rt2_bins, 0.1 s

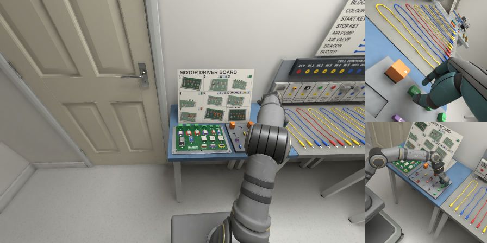R 488 -349 51, 0 0 -100, -3 -100 0, 12, tips 13 22 105, 12 57 105, 6 36 62. Base. Camera 23 153 550, 74 -5 -67, -6 -100 0

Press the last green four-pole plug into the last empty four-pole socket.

0 128 128 124 128 128 128 218 128 128 128 128 128 128 128 128 128 128 128 128
